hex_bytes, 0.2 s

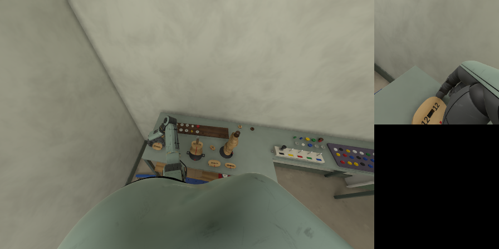R -235 868 439, -1 99 -17, -100 -1 1, 52, tips 20 4 148, 19 98 150, 8 53 80, -13 49 72. Base. Head -40 54. Camera 886, 0 80 59, 100 0 0

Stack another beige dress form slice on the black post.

80A8077BD8427F580DAF580080080080080080080080D7ED8008047EB800800800800800
